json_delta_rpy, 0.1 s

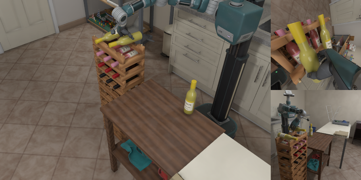R 585 -345 305, -62 17 -76, 23 -89 -39, 51, tips 22 14 127, 25 82 127, 3 79 127, -15 68 119, -29 93 108. Base. Camera 1247 958 1146, -35 -66 -67, -88 48 -1

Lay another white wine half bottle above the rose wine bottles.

{"arm": {"position": {"x": -0.3, "y": -0.2, "z": -0.6}, "rotation": {"roll": -0.3, "pitch": 0.4, "yaw": 0.3}, "grip": 0.38}}
